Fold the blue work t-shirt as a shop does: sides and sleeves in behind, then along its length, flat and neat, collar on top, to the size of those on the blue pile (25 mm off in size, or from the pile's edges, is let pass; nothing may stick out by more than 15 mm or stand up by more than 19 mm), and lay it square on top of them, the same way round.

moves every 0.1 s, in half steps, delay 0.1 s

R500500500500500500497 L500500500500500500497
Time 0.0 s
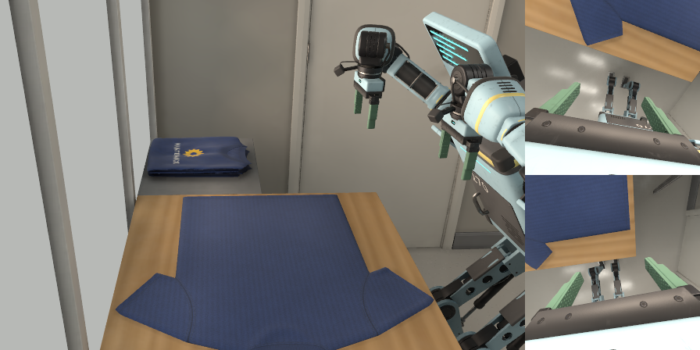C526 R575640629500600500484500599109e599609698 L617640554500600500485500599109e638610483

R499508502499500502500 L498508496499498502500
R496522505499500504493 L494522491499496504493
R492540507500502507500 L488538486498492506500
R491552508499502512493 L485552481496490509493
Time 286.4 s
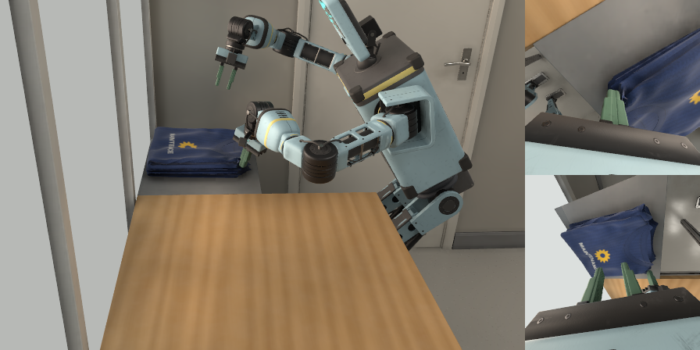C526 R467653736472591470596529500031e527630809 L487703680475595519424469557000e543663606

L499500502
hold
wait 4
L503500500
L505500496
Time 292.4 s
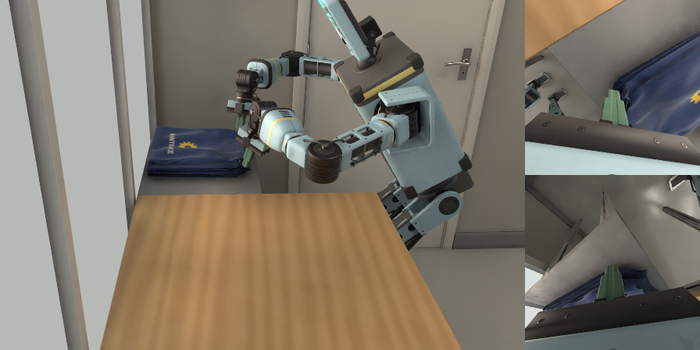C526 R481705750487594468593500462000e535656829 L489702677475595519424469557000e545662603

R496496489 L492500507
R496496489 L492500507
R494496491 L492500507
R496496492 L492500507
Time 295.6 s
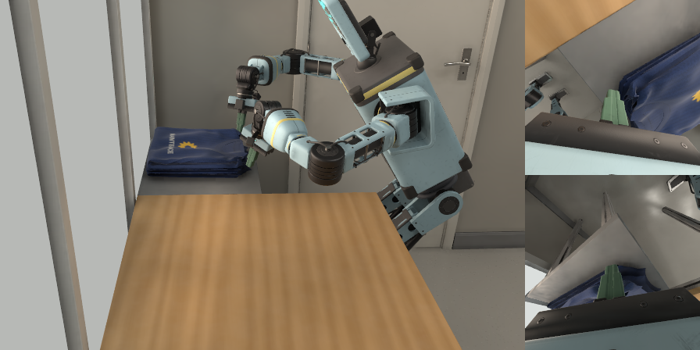C526 R482702752487594468593500462000e536654831 L493701675475595519424469557000e547662600

R498472499503492500509 L510478497497490500509
R498458496503488500500 L510464497499488502500
R496446495503486500505 L507454498500486500504
R492440494504488501500 L503446500501484498500
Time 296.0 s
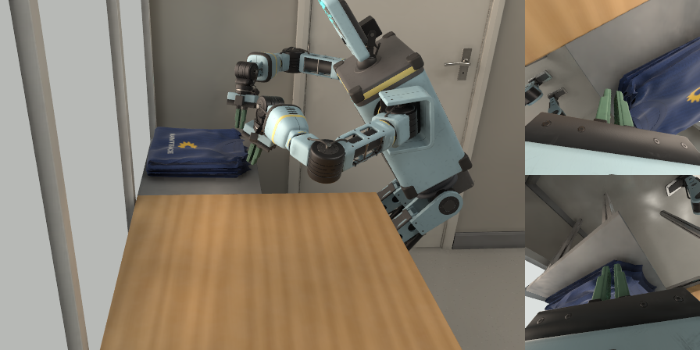C526 R482695752490594469595500469008e535650829 L495695675473595516420469551010e546658600

R492440491506488502516e487464480 L499444502503484500513e491468508
R492450491506488505500 L493452502503480500500
R492458491507488510513 L489460504506476499513
R486460489509488512500 L481462508507476498500
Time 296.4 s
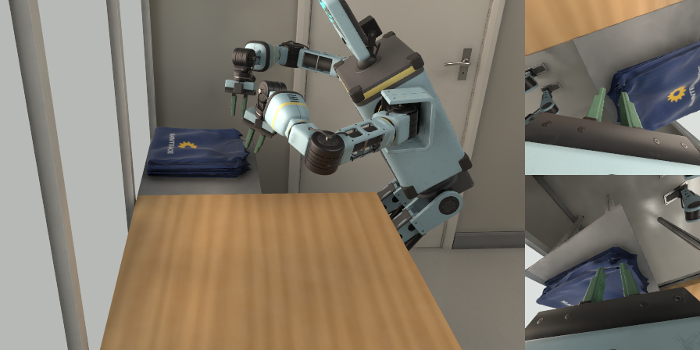C526 R480683750490595472598504478033e532644825 L494684675472595514413469538033e544653602

R483456487509490512513 L473458509507474498513
R481454483507490513500 L466454512506474499500
R478452483507488513513 L462450514506476499513
R475448481507488513500 L458448516507476500500
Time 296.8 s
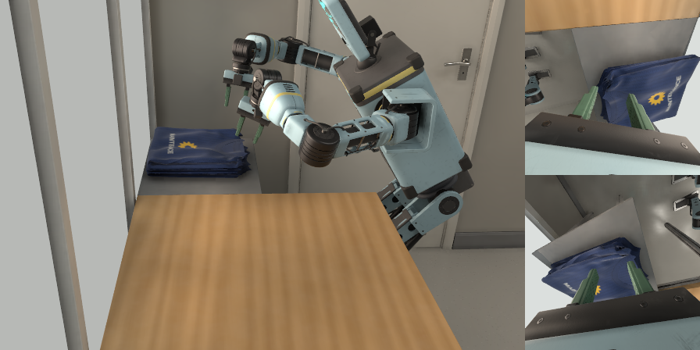C526 R476673747483596477598515487059e530638819 L488674677471595513407468519059e540648608

R473448479507490510511 L455448516507476500511
R474448478507490510500 L454448518506478499500e479460544
R473450479507490510509 L453448519506478499509
R475454481506490512500 L457452517504480501500
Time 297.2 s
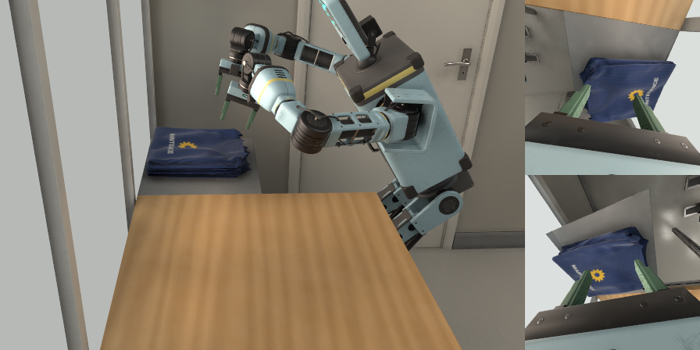C526 R470661742476595480597524496083e528631811 L478662681469594513405469501083e535640618

R479462481506492509505 L461458515503482500505
R482464484504494508500 L467462513504486501500
R487474490504496505500 L477474507504490501500
R494486495 L488486503
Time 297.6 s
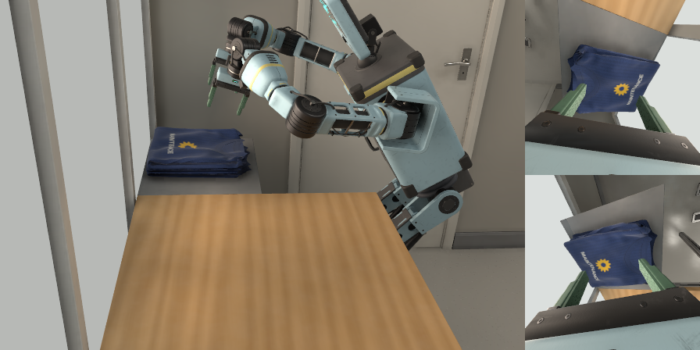C526 R466653738471594482595530503090e527627805 L470653684468594512406469488090e533635625

hold
hold
hold
R493504500499504502497
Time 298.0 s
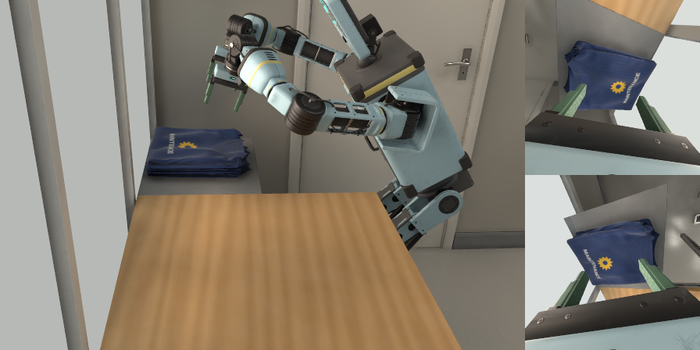C526 R466652738471594482595530504090e526626805 L469652684468594512406469486090e532635626

R487506497495510504493
R482510497494516505500
R478510496494518505495
R476512495491522506500
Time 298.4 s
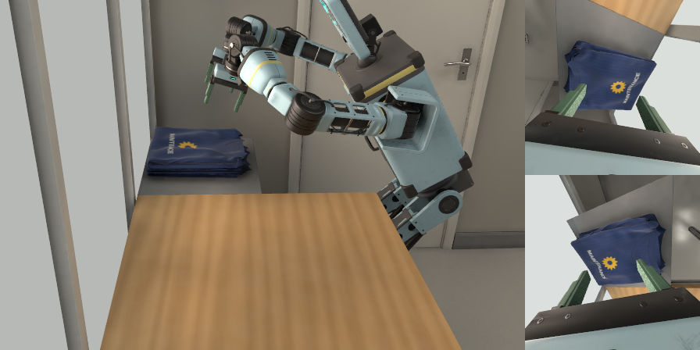C526 R462654737466592482594533492078e526628805 L469652684468594512406469487090e532635626

R474512495490524507496
R472514497490524507500
R474514495491524506495
R474512495491524506500
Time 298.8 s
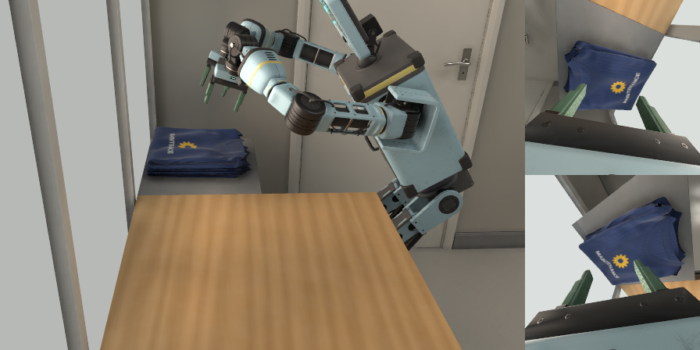C526 R456657736459589482589536472069e525630804 L469652684468594512406469487090e532635626

R472512494490524507495
R474514495491524508500
R475514496492524507495
R474512495491524506500
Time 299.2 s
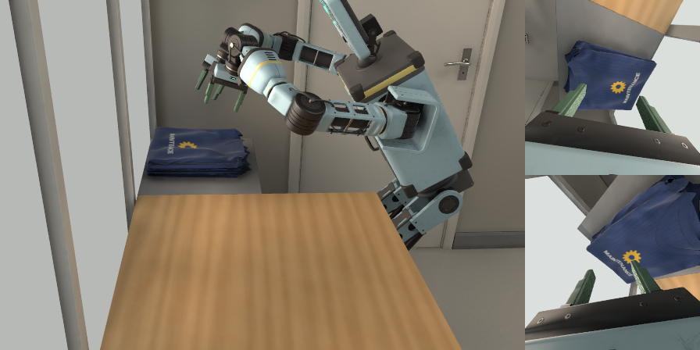C526 R450660735451586484580537454059e524632802 L469652684468594512406469487090e532635626

R472512497490524507495
R474512498490524507500
R475514496490524507495
R475514493491524508500
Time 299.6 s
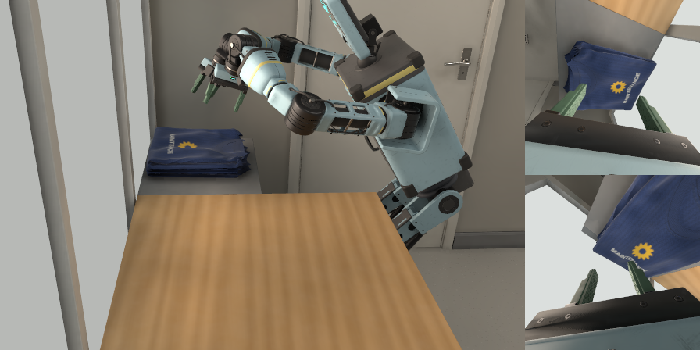C526 R444662734444582487568536437049e523634799 L469652684468594512406469487090e532635626

R475512496492524507496
R475512496491524506500
R475512496490524507495
R474512498490526507500
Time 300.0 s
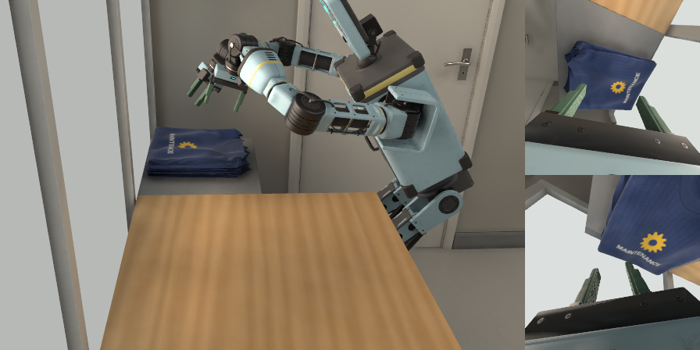C526 R439665733438578492553534423040e522636795 L469652684468594512406469487090e532635626

R474514498490524507497
R464520495488520509500
R454524495484518511500
R448526493481516511500
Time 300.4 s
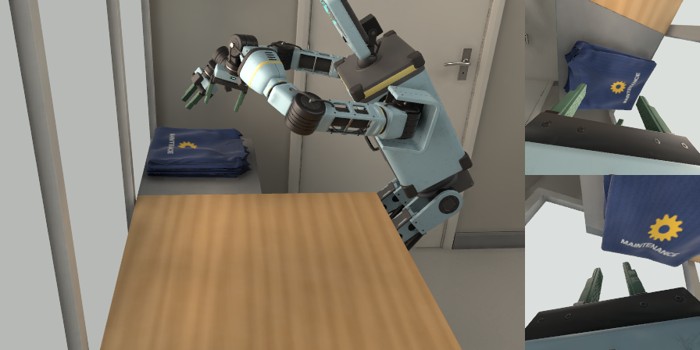C526 R431670732433574495538529412037e521639790 L469652684468594512406469487090e532635626

R446526494481516511495
R445526496481516511500
R448526496483516512500
R451526495482516514500
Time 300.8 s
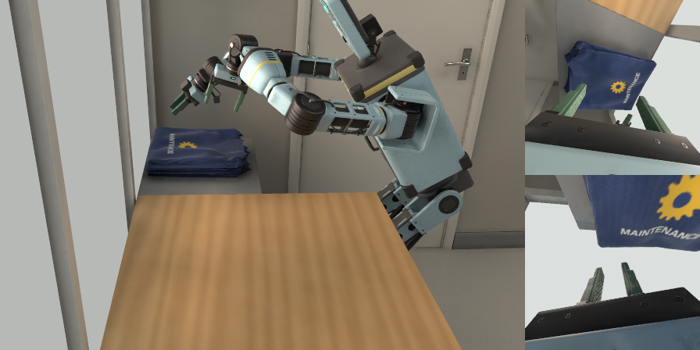C526 R419676731427568494524518405032e520645782 L469652684468594512406469487090e532635626

R455524496482516514495
R462522496481516511500
R470520497481516511500
R474528498488512509500
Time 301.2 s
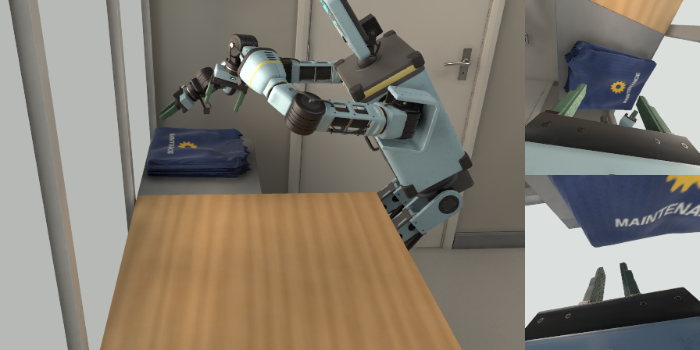C526 R410681730420560495511505401027e520650773 L469652684468594512406469487090e532635626

R477534497494506505500e502522461
R481532498e504522462
R487526500e504516465
R494512501
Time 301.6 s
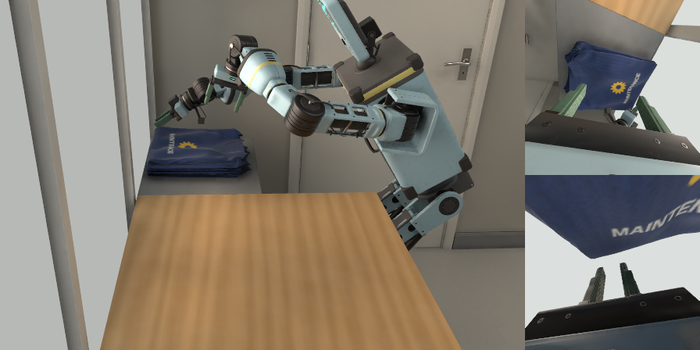C526 R406688730419559495508502400027e521654765 L469652684468594512406469487090e532636626

hold
hold
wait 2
R500502500
hold
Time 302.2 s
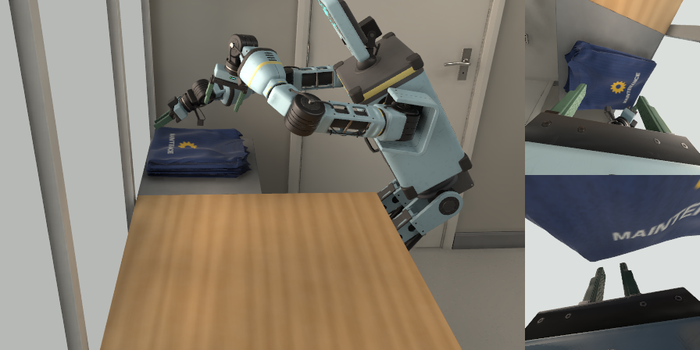C526 R406688730419558495508503400027e521655764 L469652684468594512406469487090e532636626

R498504499
R500506497
R501508498
R502506501
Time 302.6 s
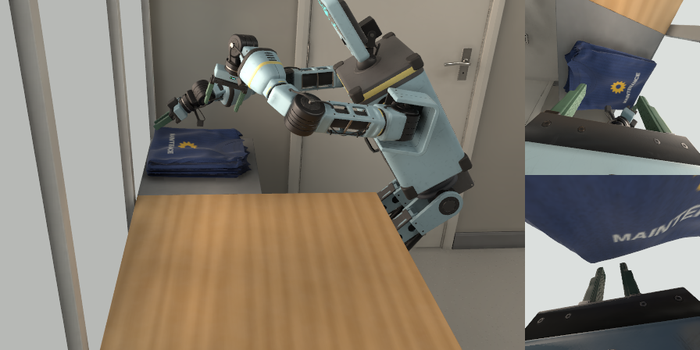C526 R406689729419558495508503400027e521655764 L469652684468594512406469487090e532636626

R502506501
R500508500
R500508500
R501506498
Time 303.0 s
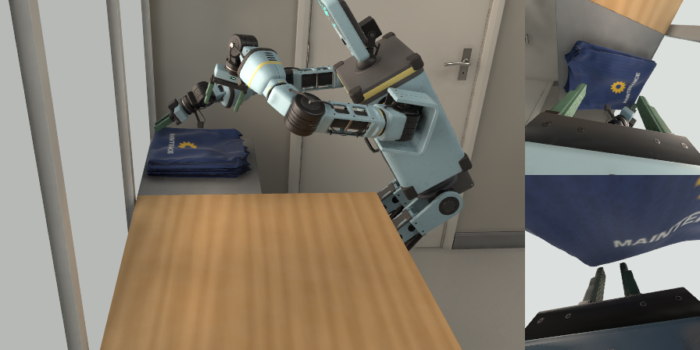C526 R406691730419558495508503400027e521656764 L469652684468594512406469487090e532636626

R500506500
R500508500
R500508500
R500506500
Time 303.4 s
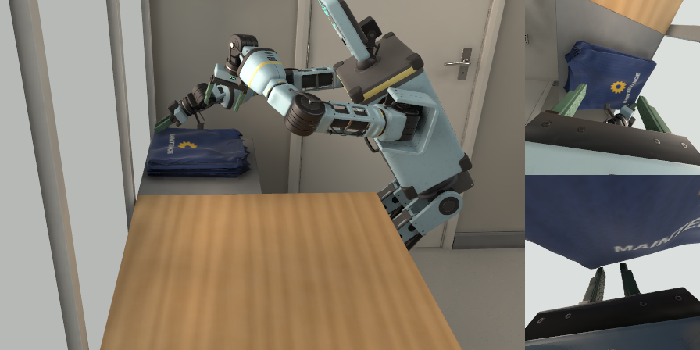C526 R406692730419558495508503400027e521657764 L469652684468594512406469487090e532636626

R500506500
R500506500
R500506500
R500506500
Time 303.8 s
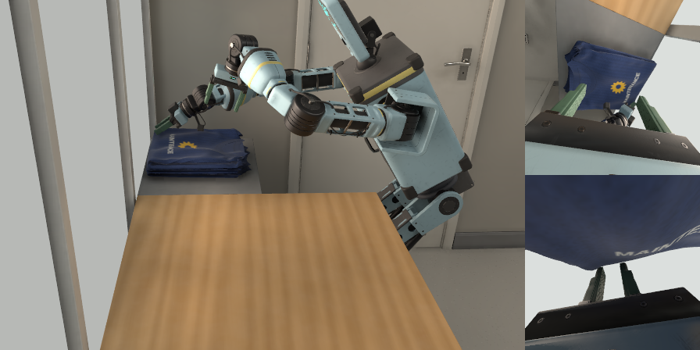C526 R406694730419558495508503400027e521657763 L469652684468594512406469487090e532636626

R500506500
R501506498
R503508500
R502508501
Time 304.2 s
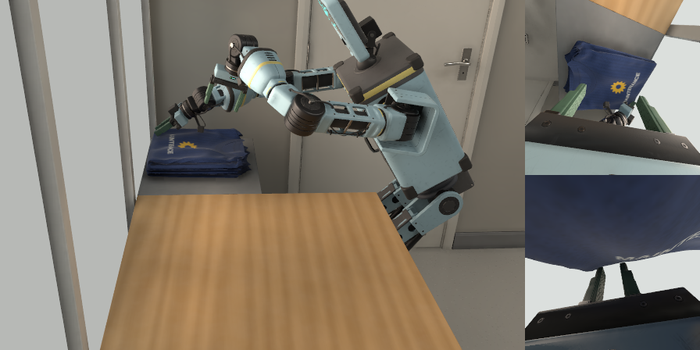C526 R406695729419558495508503400027e521658764 L469652684468594512406469487090e532636626

R500508500
R500506500500500500497
R500506500500502500509
R500508500
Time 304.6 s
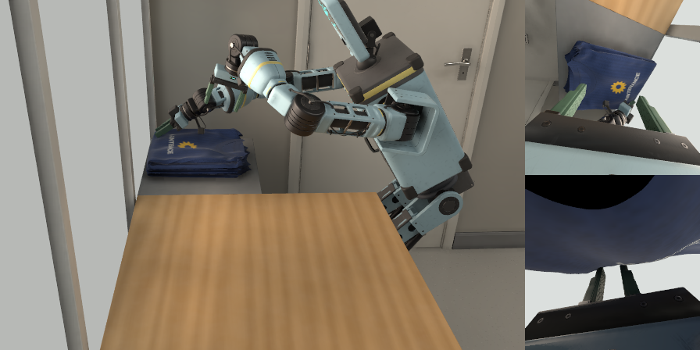C526 R406697730419558495508503400024e521659763 L469652684468594512406469487090e532636626

R501508498
R502508501
R500508503
R499508502
